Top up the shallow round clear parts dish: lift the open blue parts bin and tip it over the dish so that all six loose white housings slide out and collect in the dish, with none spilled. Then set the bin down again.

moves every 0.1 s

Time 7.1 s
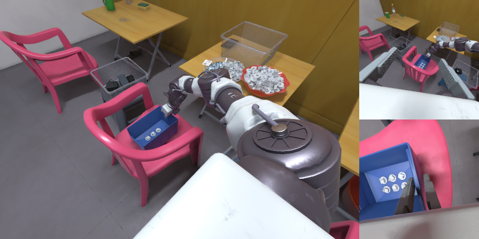C552 R482692409474594522570503572019e529587352 L417541294524536590594515469104e372549189

hold
hold
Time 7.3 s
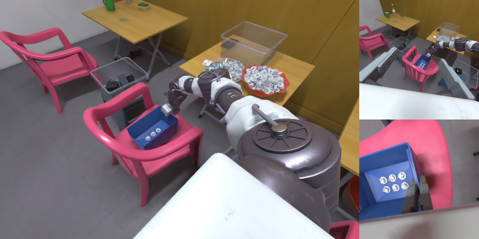C552 R482692409474594522570503572003e529587352 L417541294524536590594515469104e372549189

hold
hold
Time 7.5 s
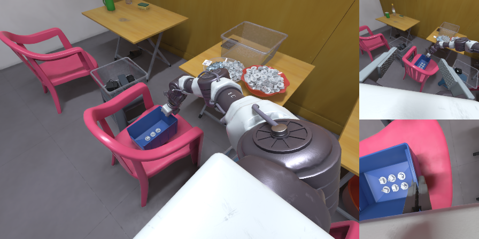C552 R482692409475594522570502572003e529587352 L417541294524536590594515469104e372549189

hold
hold
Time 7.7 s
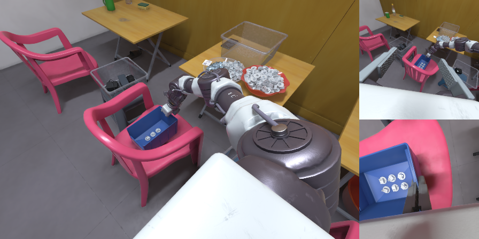C552 R482692409475594522570502572002e529587352 L417541294524536590594515469104e372549189

hold
hold
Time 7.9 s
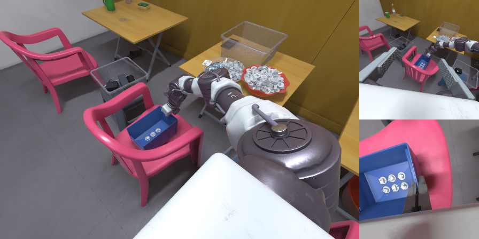C552 R482692409475594522570502572002e529587352 L417541294524536590594515469104e372549189

R500496499
R500492499
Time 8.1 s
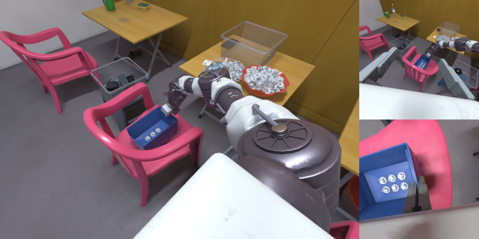C552 R482691409475594522570502572002e529587352 L417541294524536590594515469104e372549189

R500485499
R500477499
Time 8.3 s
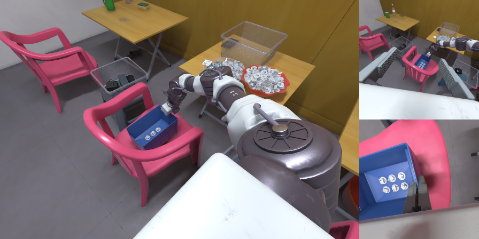C552 R482690409475594522570501572002e531586353 L417541294524536590594515469104e372549189

R500469499
R500461499e518475508
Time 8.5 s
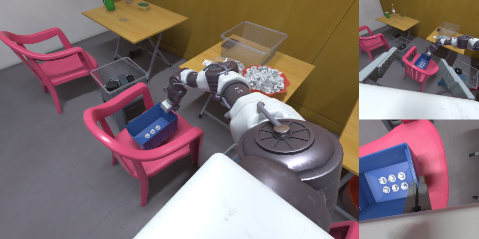C552 R482683409475594523570501572002e534582354 L417541294524536590594515469104e372549189

R500458499e517474508
R500459498e514476507
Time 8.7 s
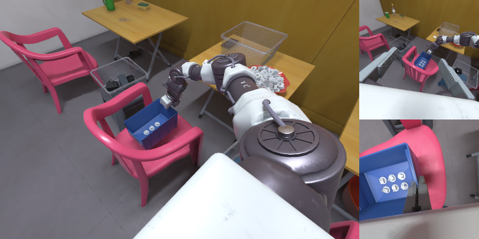C552 R482675409475594523570501572002e538577356 L417541294524536590594515469104e372549189

R500466499e510482504
R499475499e505488503
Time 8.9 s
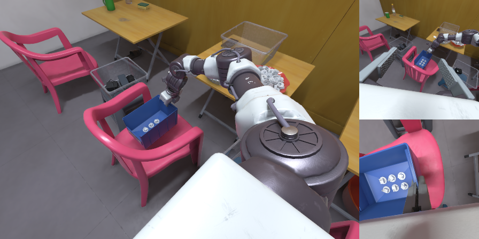C552 R482669409475594522570502572002e541573357 L417541294524536590594515469104e372549189

R500486499e502495501
R500493499e502498499
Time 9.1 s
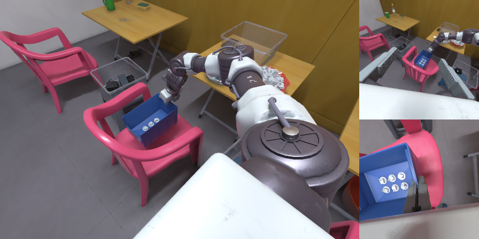C552 R482667409475594522570501572002e542571357 L417541294524536590594515469104e372549189

Re499499500
hold
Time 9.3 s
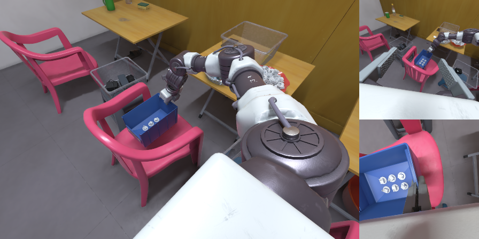C552 R482666409475594522570502572002e542571357 L417541294524536590594515469104e372549189

R500497499499500502500
hold
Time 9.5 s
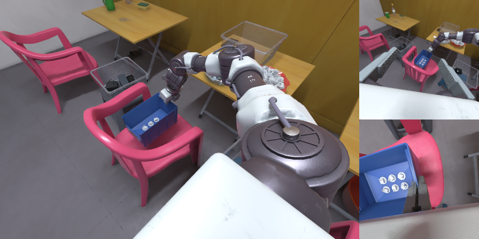C552 R482666410474594522570502572002e542571357 L417541294524536590594515469104e372549189

hold
R499498498
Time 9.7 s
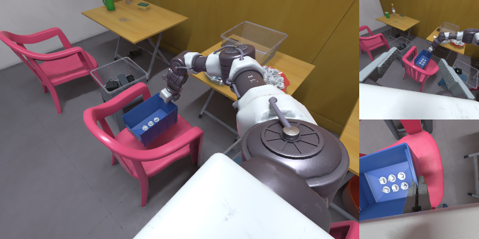C552 R482666410474594522570502572002e542571357 L417541294524536590594515469104e372549189

hold
R499498498
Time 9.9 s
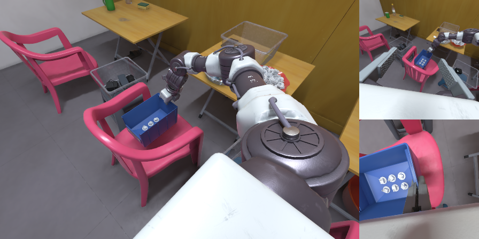C552 R482666409474594522570502572002e542571357 L417541294524536590594515469104e372549189

R499498497
hold
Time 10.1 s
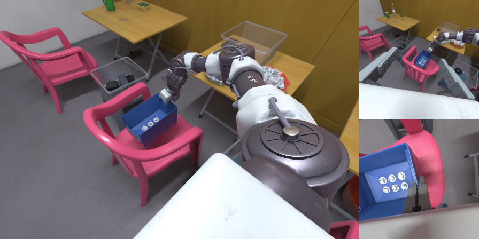C552 R482667409474594522570502572002e542571357 L417541294524536590594515469104e372549189

hold
hold
R501492500
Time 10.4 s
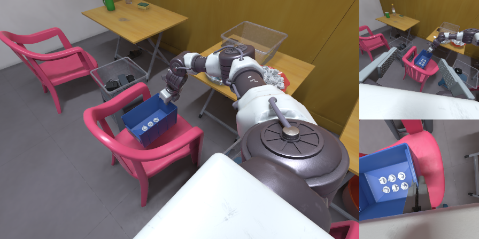C552 R482667409474594522570502572002e542571357 L417541294524536590594515469104e372549189

R503486500501500500500
R505475501502501498500
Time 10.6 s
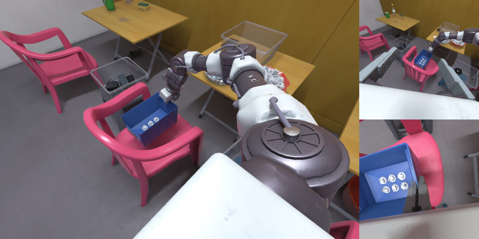C552 R482665409475594523570501572002e543570357 L417541294524536590594515469104e372549189

R508467502503501497500
R510456505504501496500
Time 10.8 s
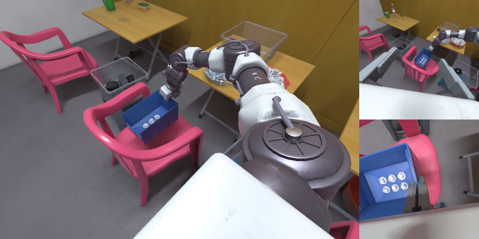C552 R483661410477594525570499571002e545567358 L417541294524536590594515469104e372549189

R514449507505501495500
R518441509506502493500
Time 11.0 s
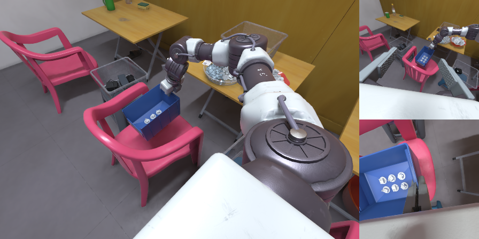C552 R486650411481594529570492571002e548562358 L417541294524536590594515469104e372549189

R522436511507502492500e507468502
R525434514508502492500
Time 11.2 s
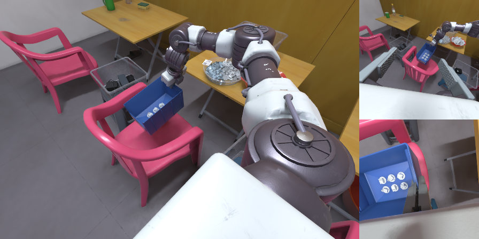C552 R490641413486593533571486569002e549556358 L417541294524536590594515469104e372549189

R528435517508502492500
R530437519508503492500e503466499
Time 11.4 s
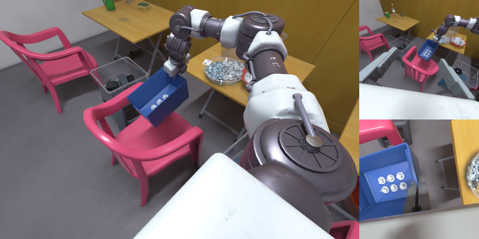C552 R496625417493592540570476567002e551550358 L417540294524536590594515469104e372549189

R532438520508503492500e502461498
R535440522508503492500e502457496
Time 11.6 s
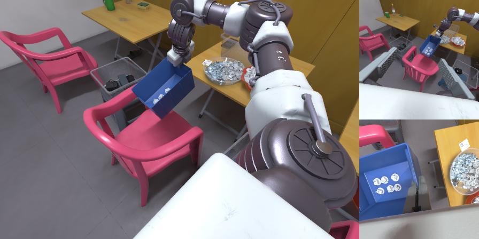C552 R500616420498590544570470565002e552543358 L417541294524536590594515469104e372549189

R537443524508502491500e501458494
R539444527509502491500e500460493
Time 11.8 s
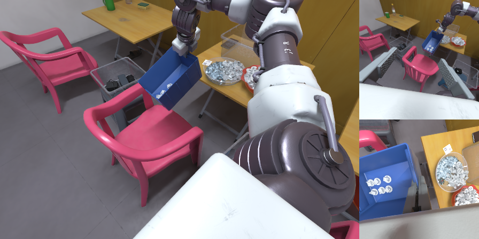C552 R509603426505587550568461562002e553535357 L417541294524536590594515469104e372549189

R541447528509502491500e501469493
R544449531509503490500
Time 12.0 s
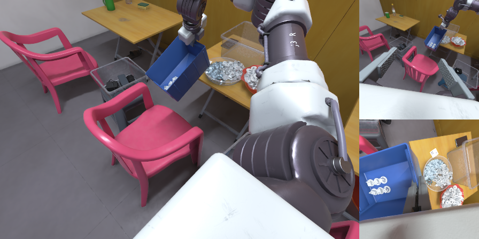C552 R517593432511583555566453558002e554528355 L417541294524536590594515469104e372549189

R546452533509503490500
R547457536509503490500
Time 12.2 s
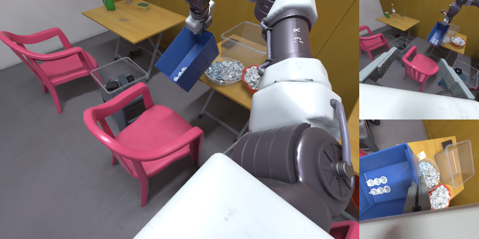C552 R526584438518579559563445554002e554525354 L417541294524536590594515469104e372549189

R550461538510502489500
R552467539510502489500
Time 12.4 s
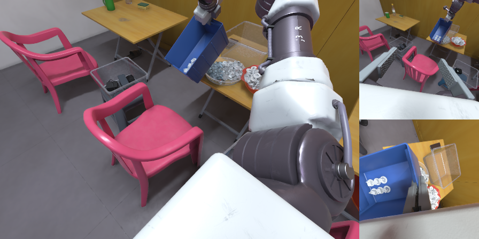C552 R535576446525573563560437550002e554524354 L417541294524536590594515469104e372549189

R552473540510502489500
R550480539509502489500
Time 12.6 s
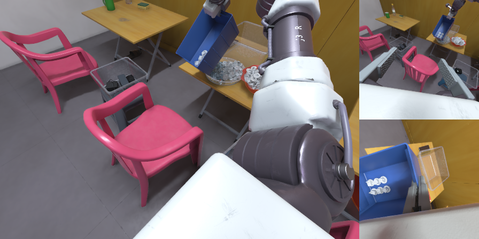C552 R546571454531567567556430545002e553524354 L417541294524536590594515469104e372549189

R546486536509502489500e492516506
R540492531508502491500e491519507
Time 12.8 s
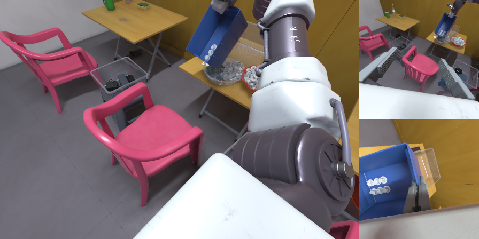C552 R553569460535562570552425541002e552526355 L417541294524536590594515469104e372549189

R533498524506502493500e487516506
R522499517504501495500
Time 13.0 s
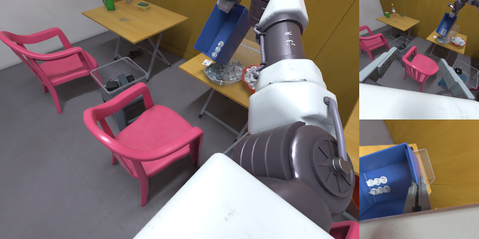C552 R560569466540557572548420537002e550530356 L417541294524536590594515469104e372549189

R513498510
R507497504501500498500
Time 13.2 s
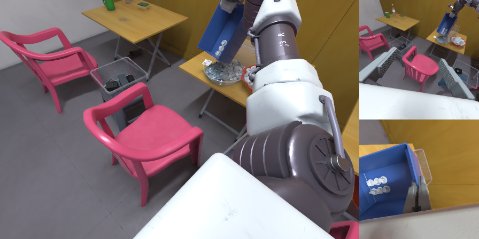C552 R565569470542554573546418534002e547531357 L417541294524536590594515469104e372549189

R502497500501500499500
hold
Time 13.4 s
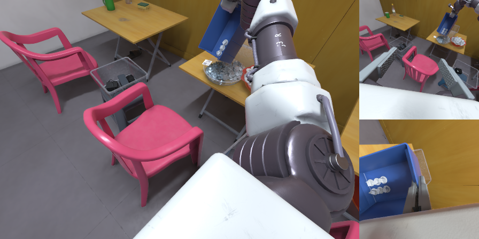C552 R565569470542553573545417534002e547531357 L417541294524536590594515469104e372549189

R500498498
R500498498501500499500
